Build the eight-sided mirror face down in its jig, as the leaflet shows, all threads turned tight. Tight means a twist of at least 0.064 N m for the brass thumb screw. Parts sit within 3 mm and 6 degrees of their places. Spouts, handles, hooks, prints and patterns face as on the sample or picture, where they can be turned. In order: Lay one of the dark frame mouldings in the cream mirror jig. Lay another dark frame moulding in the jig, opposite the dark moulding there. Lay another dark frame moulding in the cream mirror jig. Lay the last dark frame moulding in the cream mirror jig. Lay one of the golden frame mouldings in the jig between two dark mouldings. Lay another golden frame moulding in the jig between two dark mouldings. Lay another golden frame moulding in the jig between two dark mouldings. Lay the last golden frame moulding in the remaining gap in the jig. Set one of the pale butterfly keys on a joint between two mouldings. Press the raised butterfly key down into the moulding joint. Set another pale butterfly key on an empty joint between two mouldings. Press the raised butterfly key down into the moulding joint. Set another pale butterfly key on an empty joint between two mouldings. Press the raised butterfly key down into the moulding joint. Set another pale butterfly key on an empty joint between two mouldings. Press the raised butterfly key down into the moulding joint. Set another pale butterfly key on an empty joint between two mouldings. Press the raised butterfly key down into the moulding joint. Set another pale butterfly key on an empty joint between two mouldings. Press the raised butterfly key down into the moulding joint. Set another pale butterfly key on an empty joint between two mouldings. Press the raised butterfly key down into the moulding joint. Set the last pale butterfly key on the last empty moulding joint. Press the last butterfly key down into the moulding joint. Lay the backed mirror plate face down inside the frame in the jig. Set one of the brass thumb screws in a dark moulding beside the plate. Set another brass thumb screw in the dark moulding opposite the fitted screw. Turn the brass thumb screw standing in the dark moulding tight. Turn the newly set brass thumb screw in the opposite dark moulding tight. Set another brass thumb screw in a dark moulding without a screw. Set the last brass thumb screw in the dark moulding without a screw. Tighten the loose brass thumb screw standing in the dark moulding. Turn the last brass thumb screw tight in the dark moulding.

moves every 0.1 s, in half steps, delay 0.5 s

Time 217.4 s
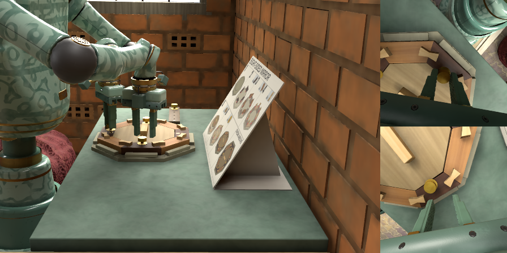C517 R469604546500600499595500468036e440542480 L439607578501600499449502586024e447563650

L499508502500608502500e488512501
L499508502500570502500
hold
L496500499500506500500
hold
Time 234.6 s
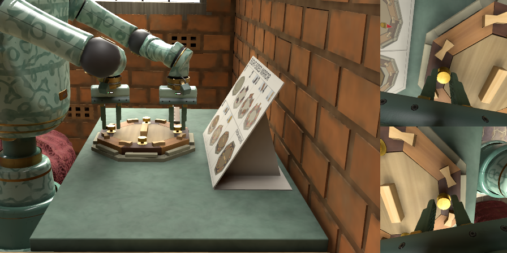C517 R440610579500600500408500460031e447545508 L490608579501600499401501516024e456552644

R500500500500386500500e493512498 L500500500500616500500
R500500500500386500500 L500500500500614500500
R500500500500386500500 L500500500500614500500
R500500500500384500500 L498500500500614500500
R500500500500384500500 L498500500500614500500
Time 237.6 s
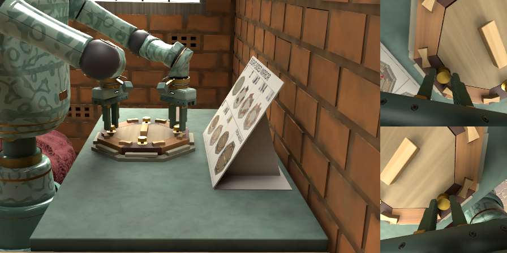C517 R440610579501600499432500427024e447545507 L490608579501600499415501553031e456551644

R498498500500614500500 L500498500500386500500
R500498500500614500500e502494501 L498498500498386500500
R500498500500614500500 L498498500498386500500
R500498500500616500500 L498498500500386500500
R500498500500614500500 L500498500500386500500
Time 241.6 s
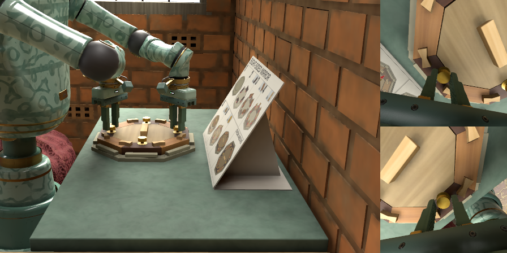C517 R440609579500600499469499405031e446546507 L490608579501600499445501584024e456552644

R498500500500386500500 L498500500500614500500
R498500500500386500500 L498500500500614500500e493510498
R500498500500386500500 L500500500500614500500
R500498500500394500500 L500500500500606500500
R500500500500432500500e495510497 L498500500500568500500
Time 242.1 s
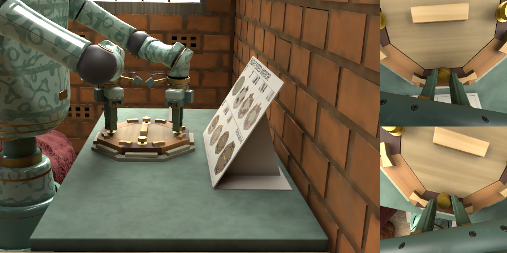C517 R440609579500600499566499425031e445549507 L490608579501600499544500590024e455553644

R500500498 L498500500500526500500
hold
R498498500500500500500
hold
hold
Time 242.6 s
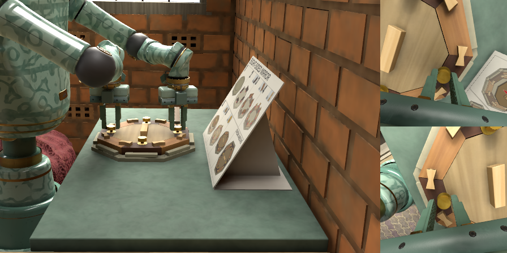C517 R440609579500600499599500514031e444550507 L490608579501600499599499513024e454555644

R500500500
hold
R500500500500526500488 L498500500500476500510
R498500500500568500500 L498498500498434500507
R498500500500600500500 L500498500498402500500
R498498500500612500500e502494500 L500498500500390500500
R498498500500612500492 L500500500500388502500
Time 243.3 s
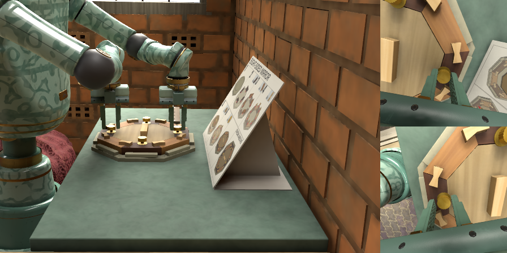C517 R440610579500600499598500519031e444551507 L490608579501600499600499508024e455555644

R498498500500614500500 L498498499500386500500
R498498500500614500500 L498498499500386500500
R498498500500614500500e504494501 L500498500500386500500
R498498500500614500500 L500498502500386500500
R498498500500614500500 L498498500500386500500
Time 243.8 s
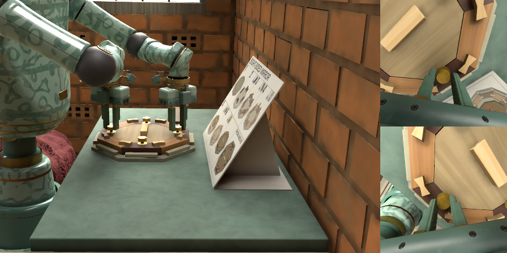C517 R440610579500600499580500440024e445549507 L490608579501600499562501578031e455554644

R498498500500614500500e502494501 L498498500500386500500
R498498500500614500500 L500500500500386500500
R498498500500614500500 L500500500500386500500
R498500500500614500500 L500498500500386500500e500500500
R498498500500614500500 L498498500500386500500
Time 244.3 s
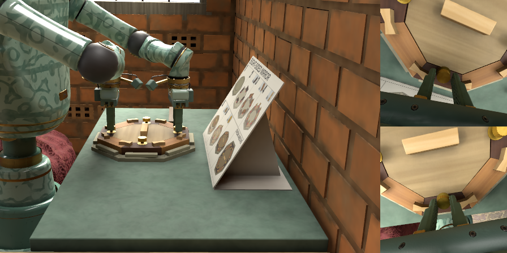C517 R440610579500600500498500400024e446547507 L490608579501600499473501596031e456553644

R498498500500614500500 L498498500500386500500
R498498500500614500500e502496501 L500498500500386500500
R498500500500614500500 L498500500500386500500
R498500500500614500500 L498500500500386500500
R498498500500614500500 L498498500498386500500
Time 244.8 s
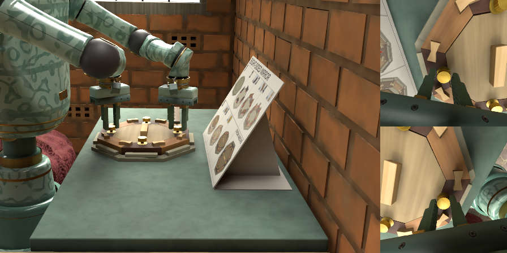C517 R440610579500600500408500460024e447544507 L490608579501600499401501516031e456552645

R498498500500614500500e502494501 L500498500498386500500
R498500500500616502500 L500498500500384500500
R498500500500614502500 L498498499500386500500
R498498500500614500500 L498498500498386500500
R498498499500614500500e502494501 L498500500498410500500
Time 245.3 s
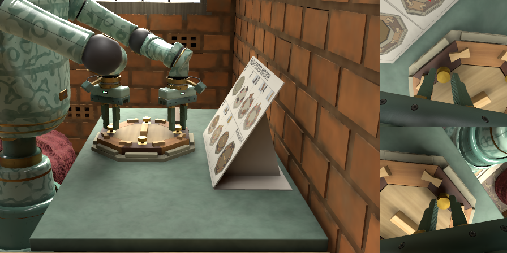C517 R440610579501600499419501559024e449542508 L490608579501600499436500423031e457550645

R498498500500614500500 L500498500500456500500
R498500500500588500500
R498498500500546500500 L498498500500500500500
L498500500
hold
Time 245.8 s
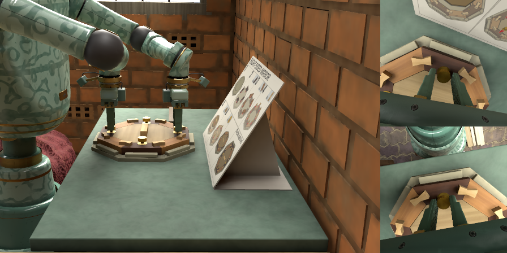C517 R440610579500600500511500599024e449540509 L490608580501600499529499404031e458548646

hold
R498498499500454500510 L498498500500544500488
R498498499500408500507 L498498500500590500500
R498498500500388500500e495512497 L498498500500612500500
R500500500500388500500 L500500500500614500500
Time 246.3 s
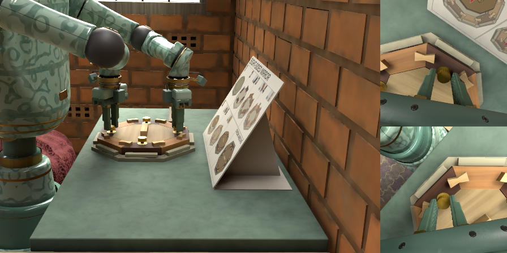C517 R440610579500600500549500587024e450539509 L490608579501600499534499406031e458548645

R500500500500386500500 L500500500500614500500
R500500500500386500500 L498500500500614500492
R500500500500386500500e496512499 L498500500500614500500e493512498
R500500500500386498500 L498500500500614500500
R498498500500386498500 L498500500500614500500
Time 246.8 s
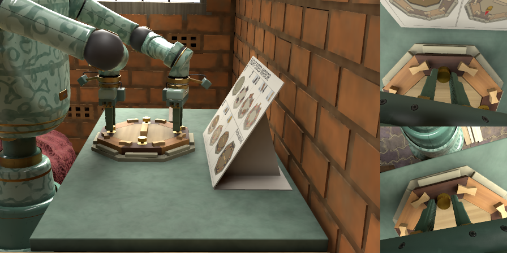C517 R440610579500600500479500598031e449541508 L490608579500600499463499407024e458549645

R498498500500386500500 L498500500500614500500
R498500500500386500500e495512497 L498500500500614500500
R500500498500386500500 L498500500500614500500
R500498500500386500500 L498500500500614500500
R500498500500386500500e494510500 L498500500500614500500
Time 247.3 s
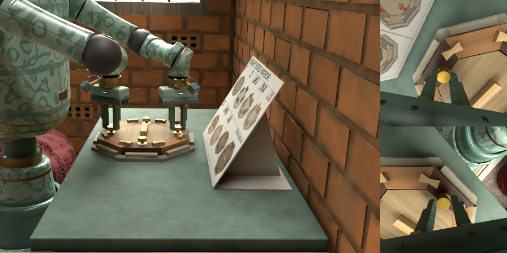C517 R440610579501600500405501531031e448543508 L490608579500600499401500485024e456551645

R498500500500386500500 L498500500500614500500
R498500500500386498500 L498500500500614500500
R500500500500388498500 L498500500500614500500
R500498500500386500500e495512497 L498500500500614500500
R498498500500386500500 L498500500500614500500
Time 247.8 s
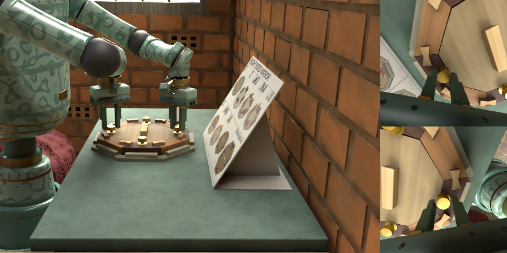C517 R440609579500600500426500433031e447545507 L490608579501600499438501578024e456552644

R498500500500386500500 L498500500500614500500
R500500500500386500500 L498500500500614500500
R500500500500386500500 L498500500500614502500
R500498500500386500500e493512498 L498500500500614502500
R498498500500394500500 L498500500500606500500
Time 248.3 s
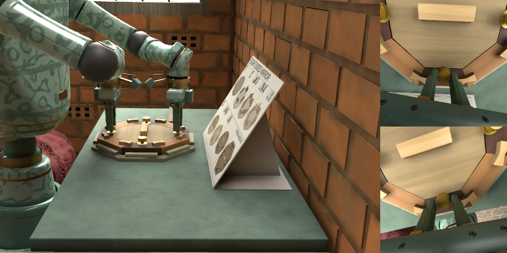C517 R440610579500600499520499402031e446548507 L490608579501600499536500593024e455553644

R498500500500432500500 L498500500500568500500
hold
R500500500500496500500 L498500500500504502500
hold
hold
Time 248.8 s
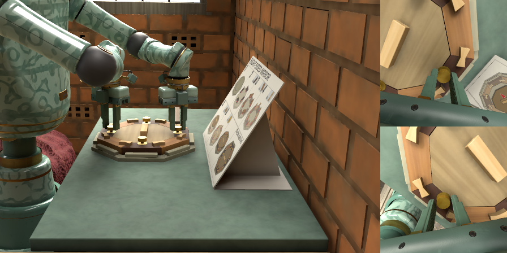C517 R440609579500600499594500466031e445550507 L490608579501600499598499518024e455554644

R498498500500538500485 L498500500500454500510e496506499
R498498500500576500500 L498500500500408500507
R498498500500600500500 L498498500500388500500
R498498500500608500500e504494499 L500498500500386500500
R498498500500612500500 L500498500500386500500
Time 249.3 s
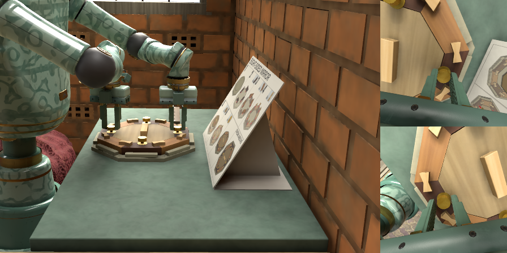C517 R440610579500600499597500477031e444550507 L490608579501600499600499507024e455554644

R498498500500614500490 L500498500500386500500
R498498500500614500500 L500498500500386500500
R498498500500614500500e502494501 L498498500500386500500
R498498500500614500500 L498498500500386500500
R498498500500614500500 L498500499500386500500
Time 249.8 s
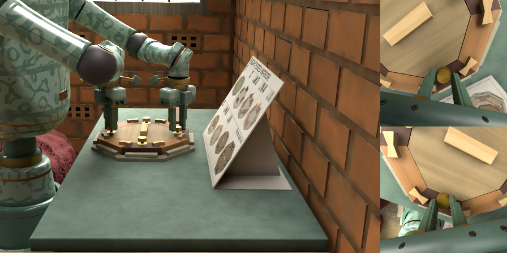C517 R440610579500600500546500411024e445548507 L490608579501600499553500585031e455554644

R498498500500614500500 L500500500500386500500
R498498499500614500500e502494501 L500498500500386500500
R498498499500614500500 L500498500500386500500
R498498499500614500500 L498498500500386500500
R498500500500614502500 L498498500500386500500
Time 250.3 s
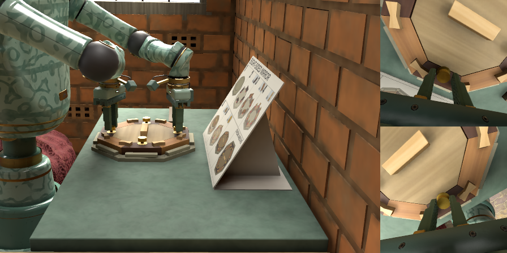C517 R440610579500600500447500415024e447546507 L490608579500600499454501589031e456552644

R498500500500614502500e503494503 L498498500500386500500e500500500
R498498500500614500500 L498498499500386500500
R498498499500614500500 L498500499500386500500
R498498499500614502500e502494501 L500498500500386500500
R498498499500614502500 L500498500500386500500
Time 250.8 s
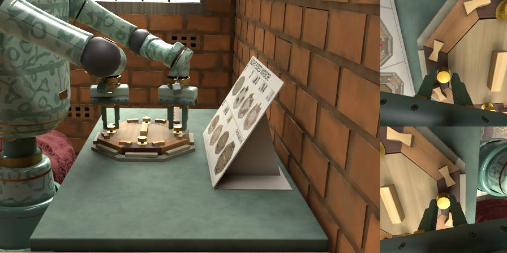C517 R440610579501600500400501504024e448543508 L490608579501600499400501505031e457551645

R496498501500614500500 L498498500500386500500
R496498501500614500500 L498498500500394500500
R496498501500614502500e502496501 L498498500498432500500
R496498501500606502500
R496498501500568500500
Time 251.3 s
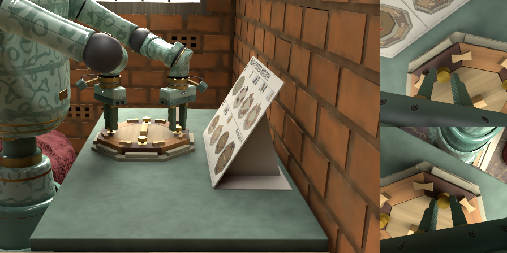C517 R440610579501600500453501588024e449541508 L490608579501600499446500416031e457550645

hold
hold
L500500500
hold
hold
